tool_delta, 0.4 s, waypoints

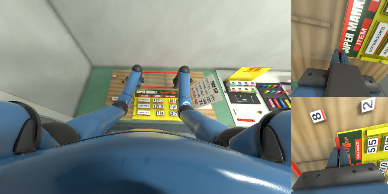R 280 772 484, 0 100 0, -3 0 -100, 10. L -61 772 494, 0 100 0, -3 0 -100, 10. Base. Camera 1667, 0 90 44, 100 0 0

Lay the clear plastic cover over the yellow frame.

R500660500500500500490 L501661499500500500490 B500500500
